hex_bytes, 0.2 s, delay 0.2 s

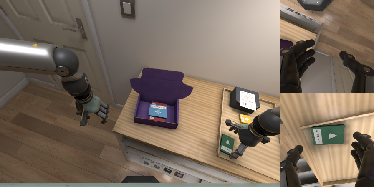R 435 640 198, 1 100 1, 50 -1 87, 112, tips 0 -66 145, 23 64 147, 0 64 147, -23 64 147. L -201 552 287, 1 100 0, -100 1 0, 56, tips 0 38 145, 23 -36 147, 0 -36 147, -23 -36 147. Base. Head 0 53. Camera 1507, 0 80 60, 100 0 0

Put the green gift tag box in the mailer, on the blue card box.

80F80C8E88008008002EB80080F8008007F38008007F38008007E48008008008008008008008E6800800800800800800800800800800800800800800800800800
